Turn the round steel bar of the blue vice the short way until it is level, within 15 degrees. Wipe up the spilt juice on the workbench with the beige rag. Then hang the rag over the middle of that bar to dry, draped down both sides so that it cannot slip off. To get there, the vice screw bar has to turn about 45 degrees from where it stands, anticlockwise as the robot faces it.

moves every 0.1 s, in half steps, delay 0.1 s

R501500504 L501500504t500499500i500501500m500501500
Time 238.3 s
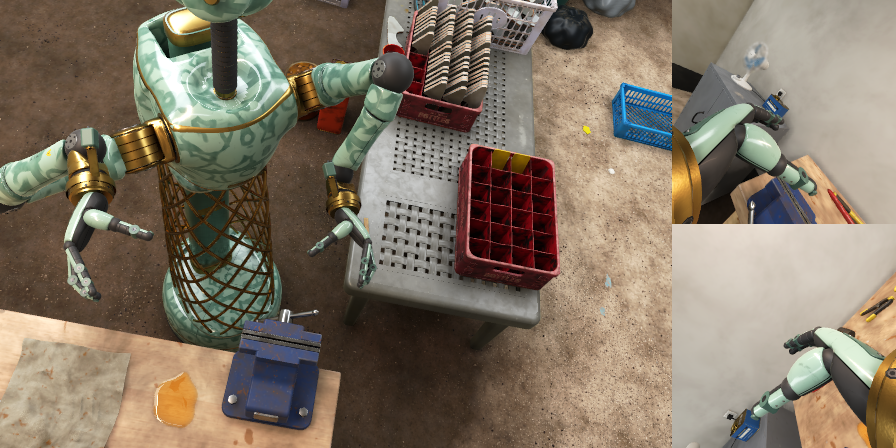C559 R454687335579493439441518422080t513490603i518589604m503590605e395725383 L533734362450504414414502550081t513510603i518411604m503411605e552692437

L499502504502502498500t500495501i500505501m500505500
L499504504505506495500t500496501i500506501
L500506502510510489500t500492501i500507501m500505500
L500510502517516484500i500506500m500505500
L497514504521520481500t500495500m500505500
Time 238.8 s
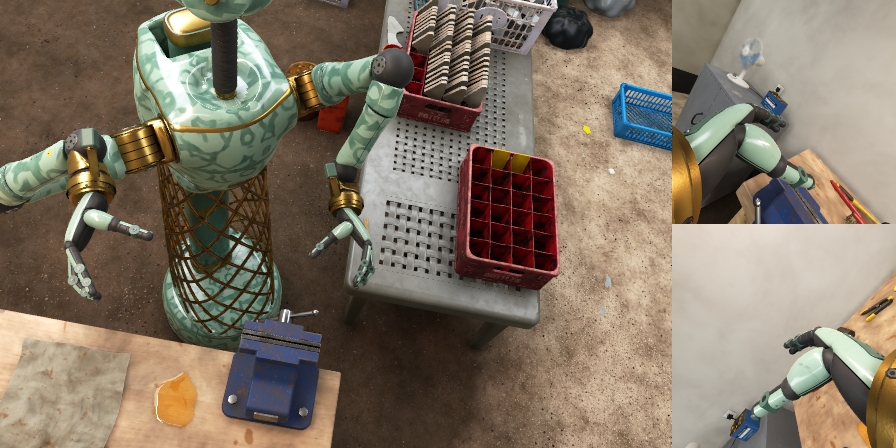C559 R454687335579493439441518422080t513490603i518589604m503590605e395725383 L533735362445512417417504556074t513504605i518419606m503416605e552691439

L499516504524520480500t500496500i500504500m500505500
L498514502524520480500t500496500i500505500m500505500
L498514502522520479500t500495500i500505500m500505500
L498516502522520479500i500504500m500505500
L496516501524520480500t500496500i500505500m500505500
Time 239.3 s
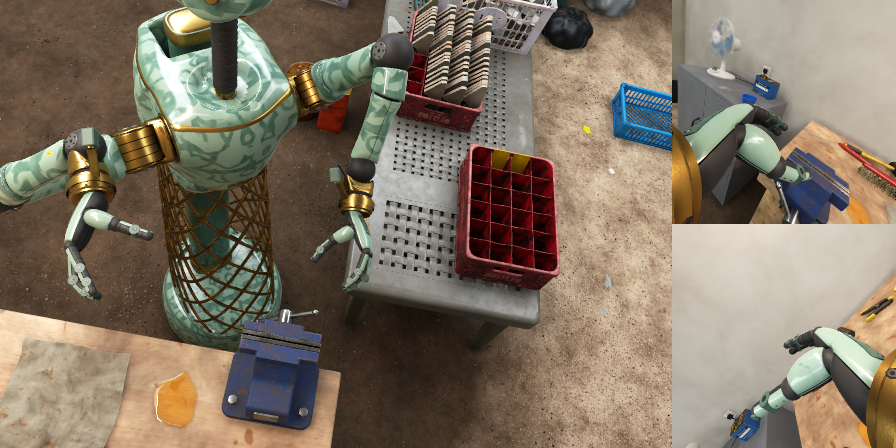C559 R454687335579493439441518422080t513490603i518589604m503590605e395725383 L531740362436540435431505572059t513497605i518426605m504424605e552688445

L496514501523520482500t500496500i500505500m500505500
L496514501521520481500t500496500i500505500m500505500
R501498504 L496512501517518483500t500496500i500505500m500505500
L498510502512512488500t500496500i500505500m500505500
L500506502507506495500t500496500i500505500m500505500
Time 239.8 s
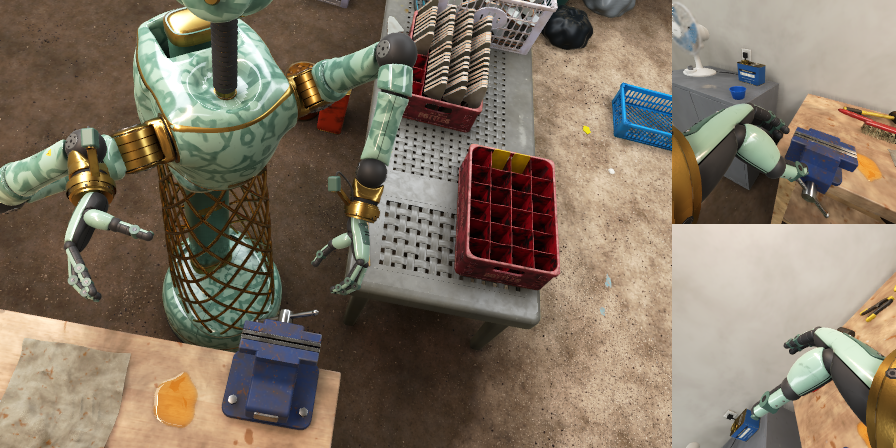C559 R454687335579493439441518422080t513490603i518589604m503590605e395725383 L530745362435562457445501584047t513492605i518433605m504431605e553689446

L499500504502502498500t500496500i500505500m500505500
Lt500496500i500505500m500505500
L499500504t500496500i500505500m500505500
Lt500496500i500505500m500505500
Lt500495500i500505500m500505500
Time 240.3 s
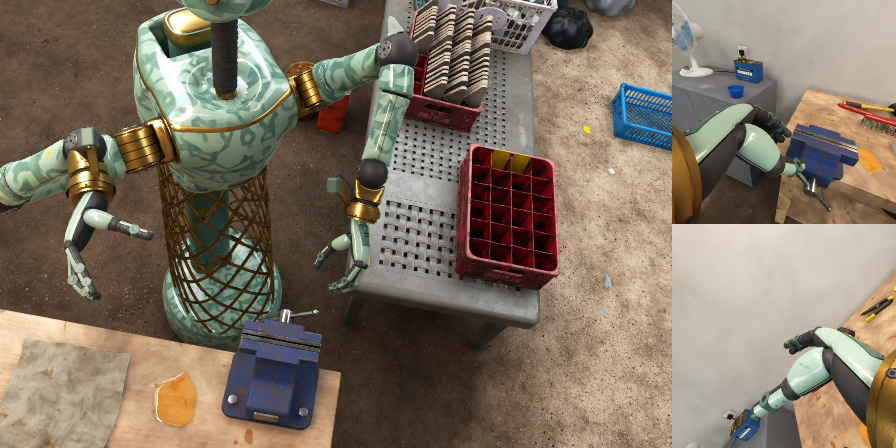C559 R454687335579493439441518422080t513490603i518589604m503590605e395725383 L530746362435564459447500585034t513486605i518441605m504439605e554689446

Lt500495500i500505500m500505500
L501500506t500495500i500505500m500505500
Lt500495500i500506500m500505500
L501500504t500495500i500506500m500505500
Lt500495500i500506500m500505500
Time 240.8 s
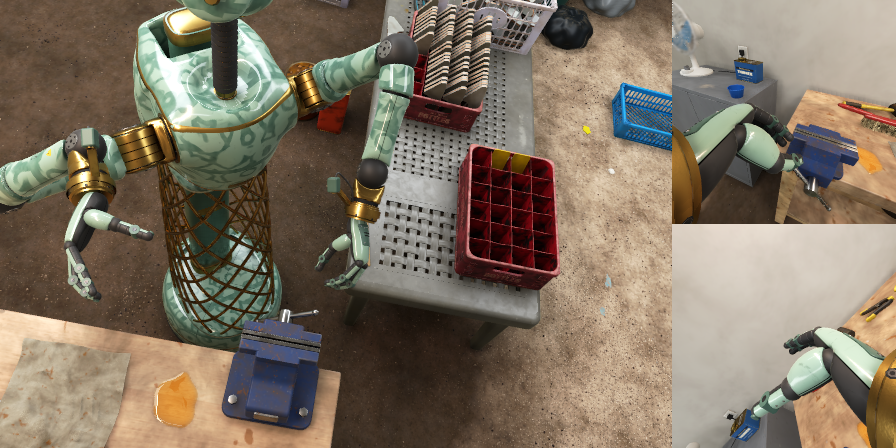C559 R454687335579493439441518422080t513490603i518589604m503590605e395725383 L530746362435564459446500584019t513479605i518449606m504446605e554689446

Lt500495500i500506500m500505500
Lt500494500i500506500m500505500
Lt500494500i500506500m500505500
Lt500494500m500505500
L500504500t499494500m500505500
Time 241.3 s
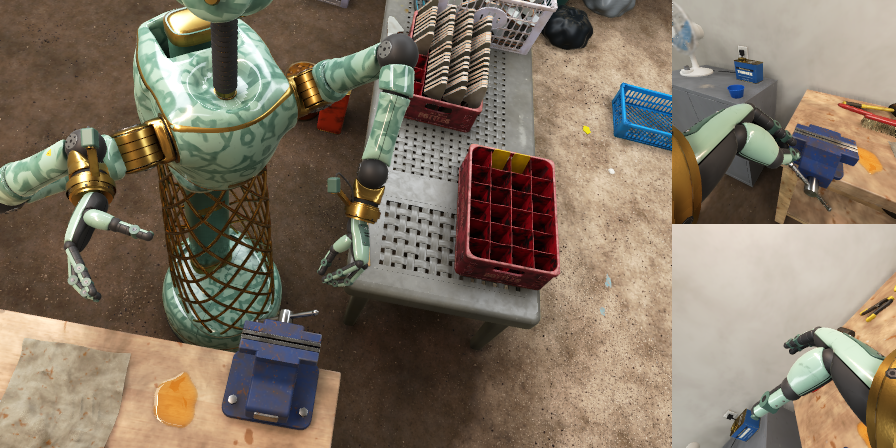C559 R454687335579493439441518422080t513490603i518589604m503590605e395725383 L530746362435564459447500584004t513471605i518457606m504454606e554689446

L497514493t499494500
L493528483t500494499
L489546468t501494498i500502499m500502499
L488558462i500501499
L491560468i500502499
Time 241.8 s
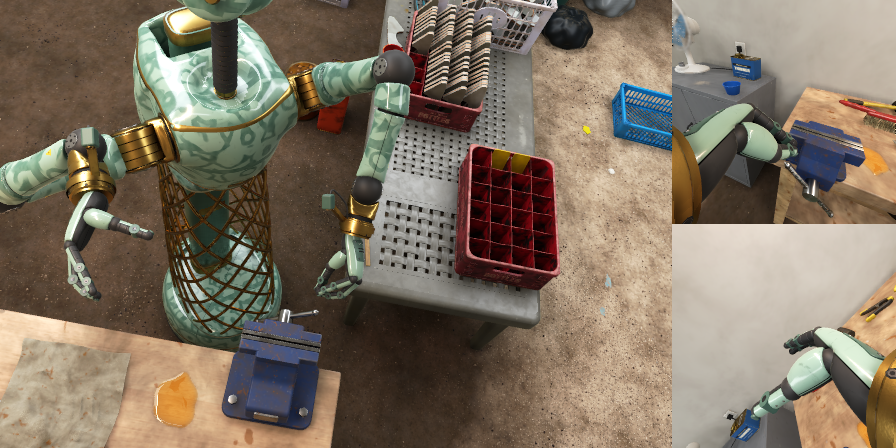C559 R454687335579493439440518422080t513490603i518589604m503590605e395725383 L528754356435564459447500585000t512467605i518459605m504458605e552692438

L497556479t501495498m500501499
L503548492m500501500
L508544501m500501500
L510544504e502530474
L509548506t501493498i499506498m500502500
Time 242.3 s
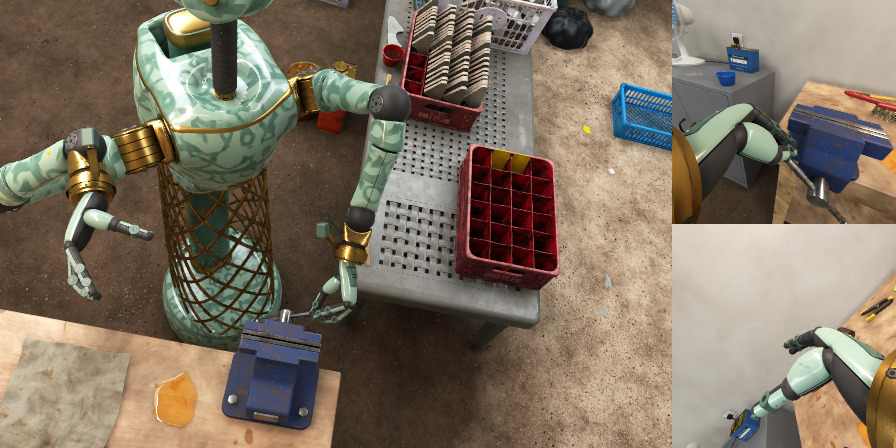C559 R454687336579493439441518422080t513490603i518589604m503590605e395724383 L528767351435564458446501584000t512467604i518460605m504458605e552700427

L503550505t502487496i499509496m500505498
L499544504t503482493i498512494m500509496
L501528506
L503516509m501506497
L503508509
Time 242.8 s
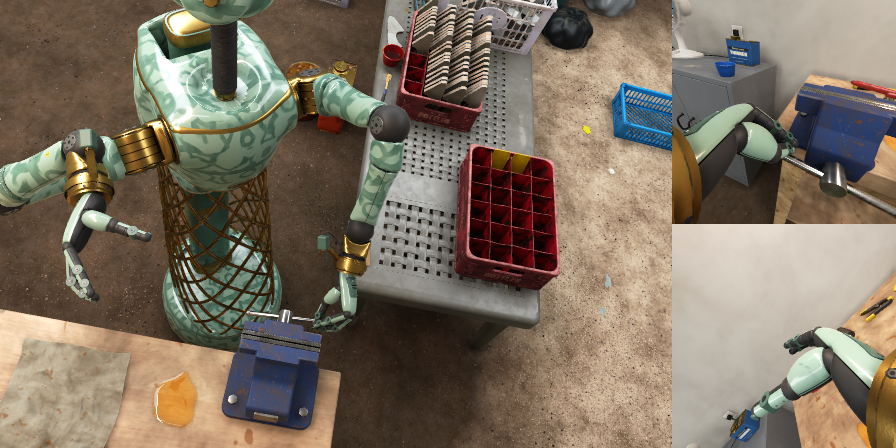C559 R453687335579493439440518422080t513490603i518589604m503590605e394725383 L530777351435564459447500585000t512463603i519461605m503458606e553707422

hold
hold
hold
R498514500498494500500t500507501i500493501m500493500 L503506509
R493534491496486501500t500512501i500488501m500488500 L503512509
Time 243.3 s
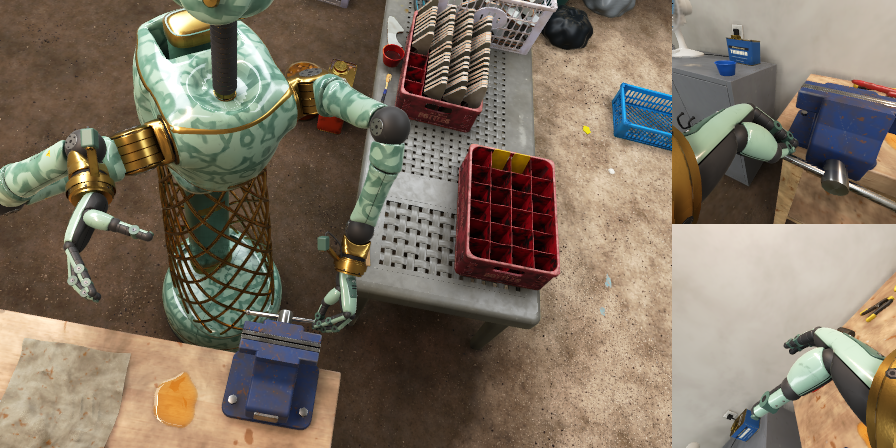C559 R454688335579493439441518421080t513490603i518589604m503589605e395724383 L530778351435564459446500584000t512462603i519460605m504458606e554708422

R489558480495476503500t500512501i500487501m500488500 L501510508
R488578474493468503500t500512500i500489500m500488500 L502502511t502488495
R486588471491464503500t500511500i500490500m500488500 L512490516
R486588473491464503500i500496500m500497500 L522478526
R487578478493468503500t500503500m500498500 L538472539498502498500
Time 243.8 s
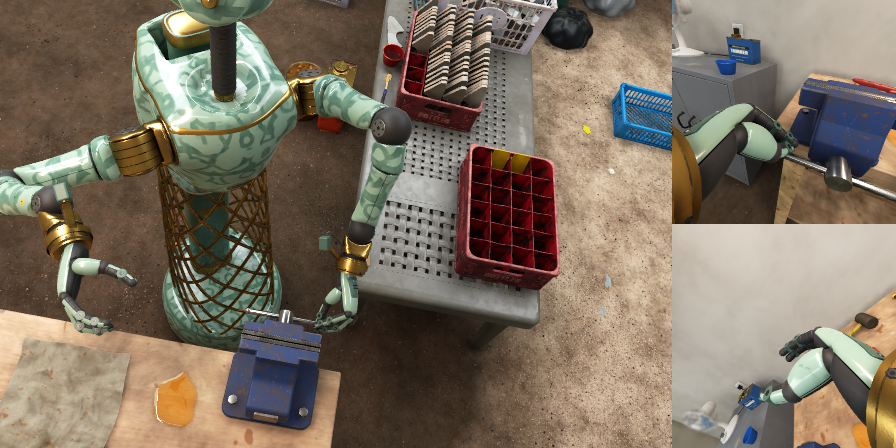C559 R450708328593491463464512407050t513508605i518570606m503571605e388741395 L531778352435564459447500585000t511461603i519462604m504455607e555709422

R491566480493472503500t500505500i500497500m500498500 L552472551t503495498i498505498m499507496
R493566479491478505500t500501500i500499500m500498500 L558486556494504497500t503494498i498503499
R488582474490486509500t500506500i500496500m500498500 L555516562491508492500m500505497
R485588477492498515500t500499500i500499500m500498500 L554540568487512490500e549540549
R486576488493514521500t500499500e499516516 L551548571485512490500t504490496i499507497m501505497
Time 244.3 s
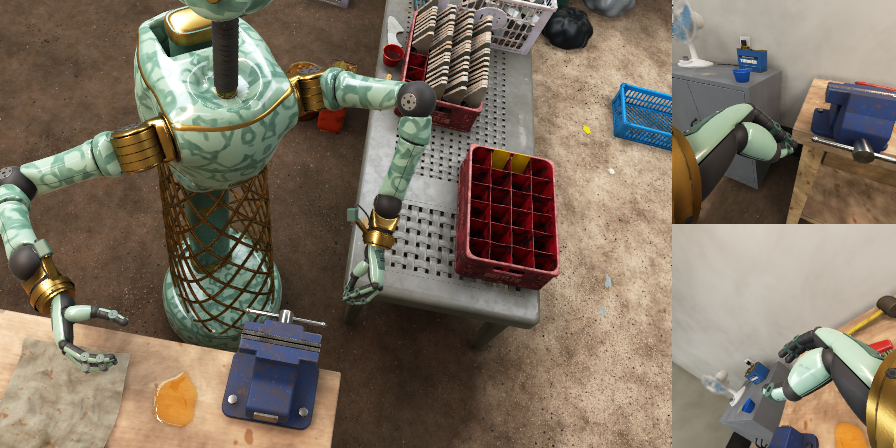C559 R447729322598494483483504401043t513513605i518568606m503569605e387749400 L545777367436564458451508587000t510461603i517461605m503458606e567708437

R490558498494524521500e491488521 L548546569487512490500
R497538508493520517500e488468514 L537534557489510492500t503495498i500504498m500504498
R500526510494512511500e493480507 L527526543493506495500t502502500i501499500m500502499
R499524506496512510500e501510504 L523522534495506495500t502501500
R496524501498514510500 L523524532493506495500t502501500
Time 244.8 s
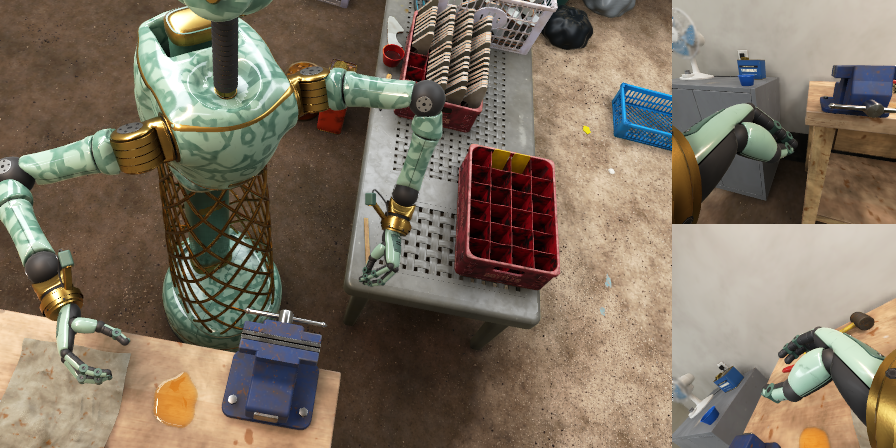C559 R445743321594507467468495405043t513511605i518567606m504568605e386748405 L556787382437565457459520589000t510462603i518460605m503457606e575718448

R492532501500520514500 L535532546491506494500
R493542505501526520500 L545540562487510492500i500501500
R494540511506526523500 L541536559489510492500
R492532513513524522500 L527526543493506495500
R488526514519524521500 L515514523
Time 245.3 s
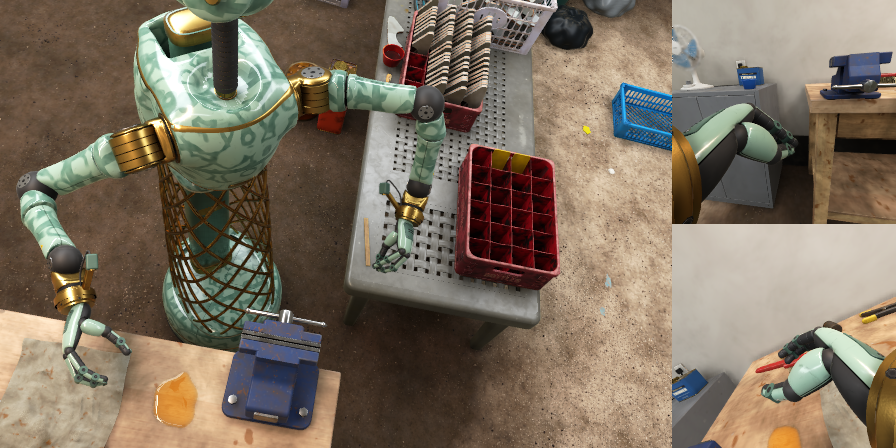C559 R443753321583523449450491414043t513511605i518567606m504568605e392763408 L566796395438564455468531590000t511463603i519459605m503458606e578727453

R486522514523522520500
R486520512525520520500
R488518512525520520500e486468471
R490518513525520520500e485460467 Lt501500500
R490518515525518518500e492458462
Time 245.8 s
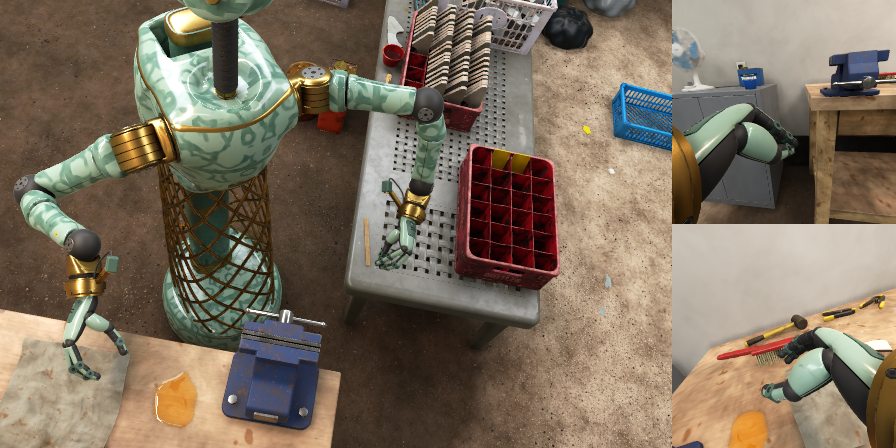C559 R440760324565550442434498425043t513511605i518567606m504568605e391762405 L567797396438564455468532589000t511463603i519459605m503458606e578729453

R490518515525518518500e495460459
R490518513527520519500
R492518513527520519500
R490518513525518518500
R490518513525518518500
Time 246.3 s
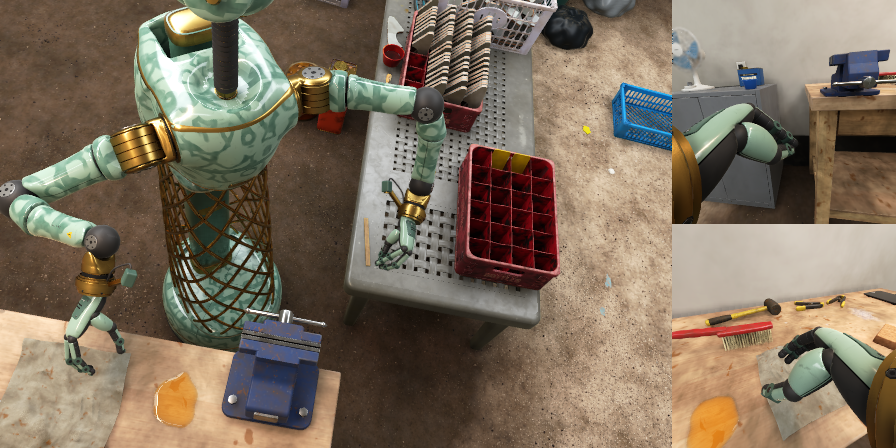C559 R436766327543573448422502438043t513511605i518567606m504568605e390750394 L567797396438564455468532589000t511463603i519459605m503458606e578728453

R490518513525520518500
R490518513525520518500 Li500501500
R490518513525518518500 Li501500500
R492514511520514515500 Li500501500
R495508507515510510500 Li500499500
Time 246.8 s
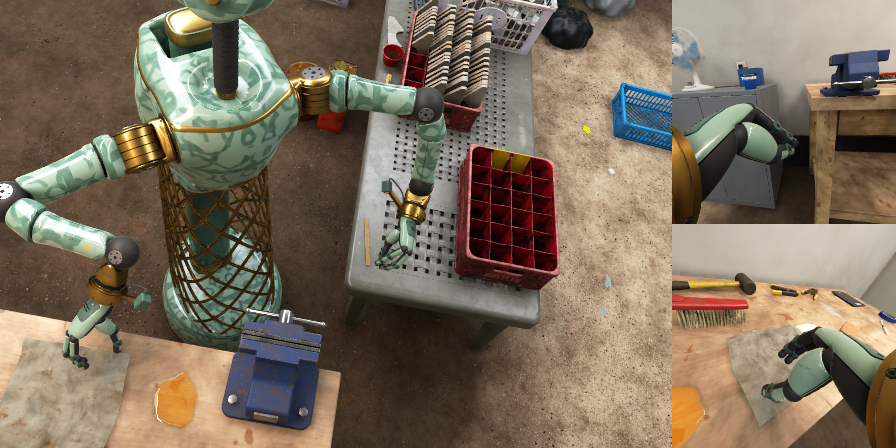C559 R433771330521590461411500454043t513511605i518567606m504568605e394733383 L567797396438564455468532589000t511463603i519460605m503458606e578728453

R495504505
R497502504502502500500
hold
Li500501500
hold
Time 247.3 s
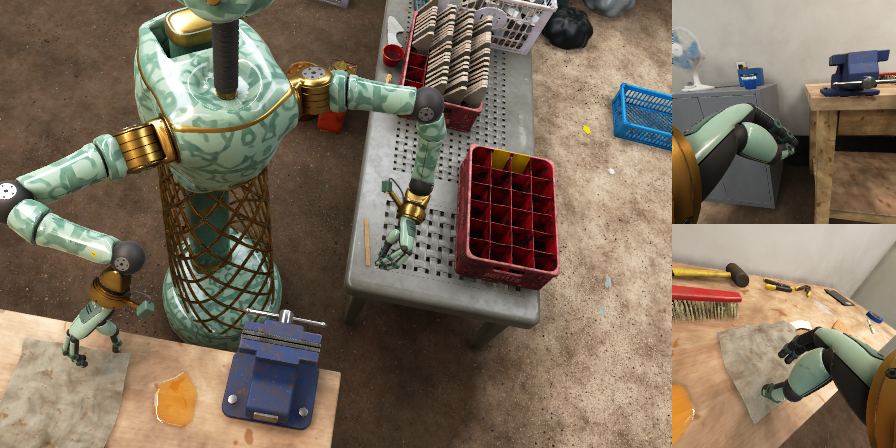C559 R432772331516592465410500457043t513511605i518567606m504568605e396728380 L567797396438564455468532589000t511463603i519459605m503458606e578728454

hold
R497500504
L498500500i499501500
hold
hold
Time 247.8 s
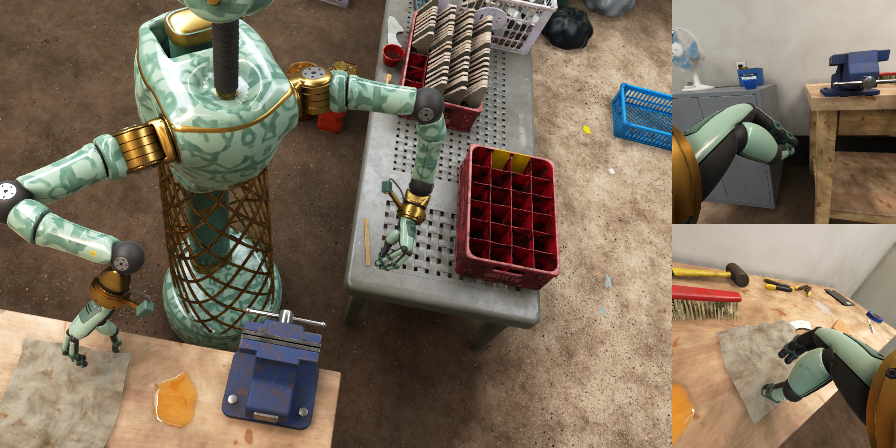C559 R432772331516592465410500457043t513511605i518567606m504568605e396728380 L567797396438564455468532589000t511463603i519459605m503458606e578728453

R498508502506498503500
R498518502511496506500
R500532500518494511500
R500544498524492516500
R501550496528490517500
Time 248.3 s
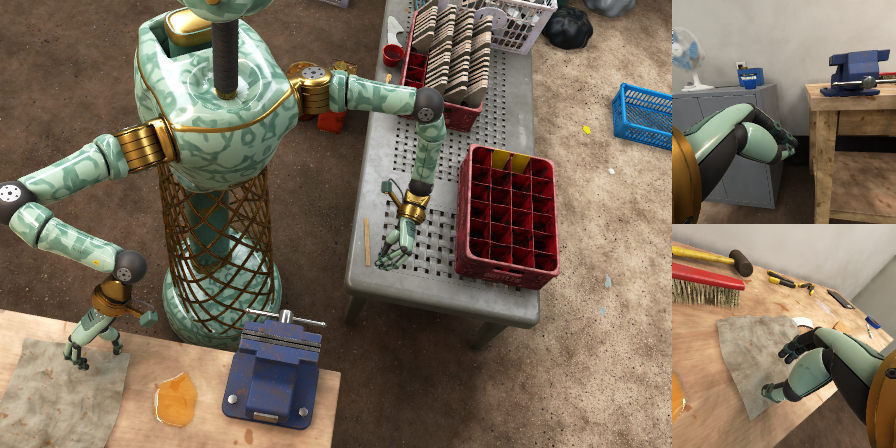C559 R432778331511596476411499454043t513511605i518567606m504568605e399726378 L567797396438564455468532589000t511463603i519459605m503458606e578728453

R499550496526490516500
R498546500518492511500
R498538502509496506500
R498524502
R500512502 Lt500500499
